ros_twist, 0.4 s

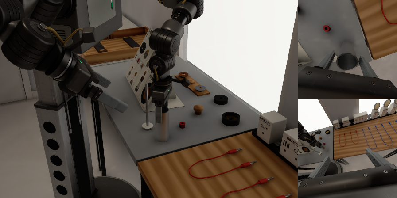R 395 -499 413, 53 51 -68, 67 -74 -4, 110. L 380 -70 111, 0 0 -100, 3 -100 0, 75. Base. Camera 689 -1084 748, -30 83 -47, 95 32 -2

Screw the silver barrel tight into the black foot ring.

right_twist: {linear: {x: 0.000, y: 0.000, z: 0.000}, angular: {x: 0.00, y: 0.00, z: 0.00}}
right_gripper: {position: 0.097}
left_twist: {linear: {x: 0.001, y: 0.000, z: -0.001}, angular: {x: 0.00, y: 0.00, z: 0.00}}
left_gripper: {position: 0.035}
cmd_vel: {linear: {x: 0.000, y: 0.000}, angular: {z: 0.000}}
